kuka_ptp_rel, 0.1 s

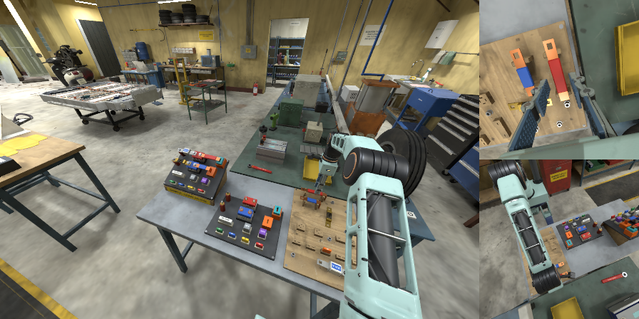R joints 0 60 2 52 -2 68 -90, 696 8 83, 0 0 -100, 100 2 0, 40. Torso joints 399. Base. Camera 1 168 691, 75 30 -59, 37 -93 0

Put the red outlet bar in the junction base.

PTP_REL {A1 0.03, A2 0.63, A3 -0.09, A4 -0.04, A5 0.05, A6 -0.58, A7 0.40}
